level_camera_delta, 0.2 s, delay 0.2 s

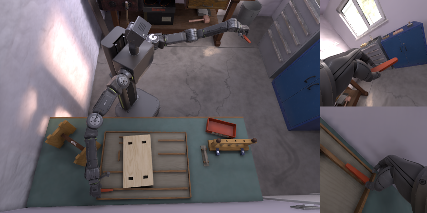R -324 1245 -17, -5 100 0, 4 0 -100, 19, tips 13 17 104, 13 61 105, 5 37 63, -8 34 55, -18 32 50. L 701 955 1071, 43 90 -2, -80 37 -47, 6, tips 14 -26 104, 13 -53 106, 5 -37 55, -8 -36 49, -18 -34 45. Base. Camera 1306, 4 90 43, 100 -5 0

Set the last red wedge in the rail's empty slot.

R498521501500500500499t500500500i500500500m500500500r500500500l500500500 L500500500500500500494t501494499i500506498m500500500r500500500l500500500 B500500500
